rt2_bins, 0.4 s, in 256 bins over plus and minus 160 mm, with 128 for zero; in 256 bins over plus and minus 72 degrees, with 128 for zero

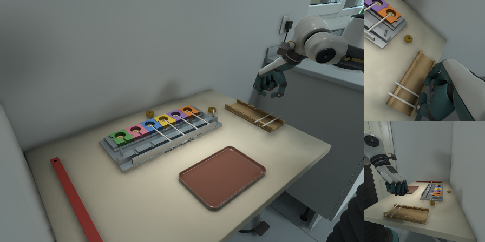R 339 -380 93, -15 13 -98, 77 -61 -20, 7, tips 17 31 106, 18 63 107, 7 44 74, -10 40 66, -22 39 60. Base. Camera 466 355 425, 18 -83 -53, -97 -23 2

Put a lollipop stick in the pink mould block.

0 126 127 107 128 128 128 236 128 128 128 128 128 128 128 128 128 128 128 128 128 128 128 128 128 128
